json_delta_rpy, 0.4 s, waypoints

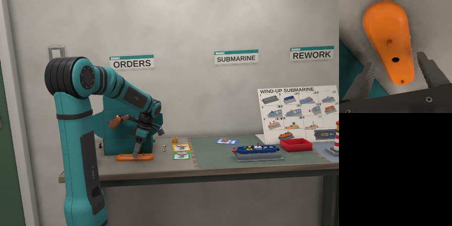R 478 -239 835, 12 32 -94, -93 36 0, 69. Base. Camera -933 0 1310, 94 -27 -20, -29 -96 -5

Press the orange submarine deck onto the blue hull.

{"arm": {"position": {"x": 2.6, "y": 6.0, "z": -18.0}}}
